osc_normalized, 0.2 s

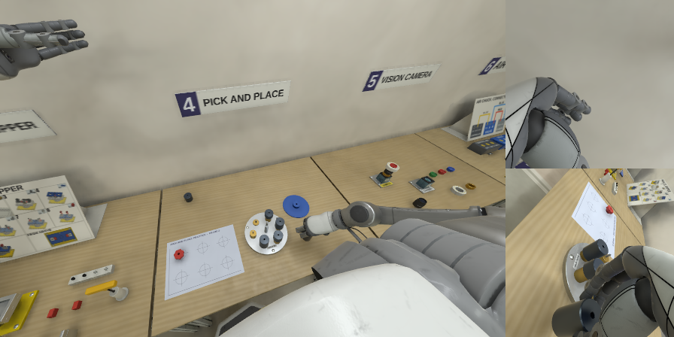R 271 -384 98, 27 -12 -96, 40 92 0, 33, tips 14 25 134, 26 74 135, 7 74 135, -11 47 60. L 695 76 713, -6 -99 9, -100 7 1, 104, tips 9 10 133, 25 -112 135, 7 -113 135, -11 -113 131. Camera 125 -41 761, 61 -35 -71, -49 -87 0

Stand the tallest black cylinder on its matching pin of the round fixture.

[0.002, 0.002, 0.009, 0.001, 0.001, 0.007, 0.65, 0.000, 0.000, 0.000, 0.000, 0.000, 0.000, 0.000, 0.000, 0.000, 0.000, 0.000, 0.000, 0.000, 0.000, 0.000, 0.000, 0.000, 0.000, -1.00, 0.000, 0.000, 0.000, 0.000, 0.000, 0.000, 0.000, 0.000, 0.000, 0.000, 0.000, 0.000]
